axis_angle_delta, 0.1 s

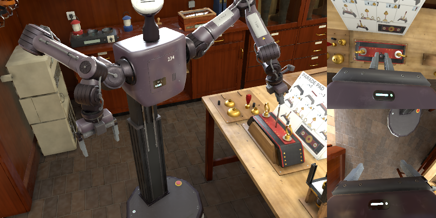R 284 -394 408, 0 0 -100, 0 100 0, 110. L 412 470 273, 14 34 -93, 92 -39 0, 15. Base. Camera 1049 -622 1061, -69 45 -57, 59 81 -7

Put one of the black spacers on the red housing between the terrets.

right position: 0.0 0.0 0.0
left position: 0.0 -0.1 -0.2; gripper: 0.0
base: 0.0 0.0 0.0
